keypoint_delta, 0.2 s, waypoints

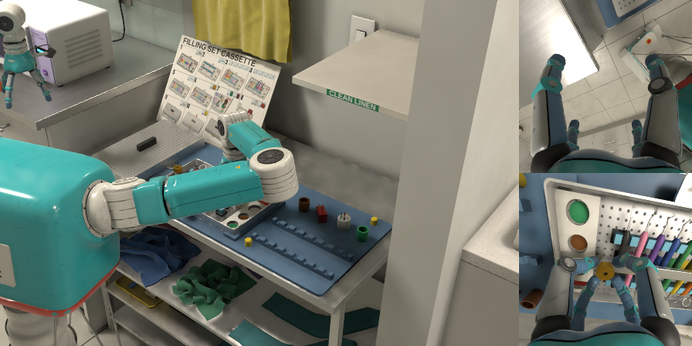R -65 981 1397, 0 100 0, -25 0 97, 30, tips 0 -22 123, 22 0 123, 0 22 123, -22 0 123. L -650 779 1601, 0 100 0, 94 0 -35, 126, tips 0 73 123, 73 0 123, 0 -73 123, -73 0 123. Base. Camera 1789, 0 55 84, 100 0 0

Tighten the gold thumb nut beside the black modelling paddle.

R500499500498501505503501494t500503500i496500500m500495499r504500500 L500500500
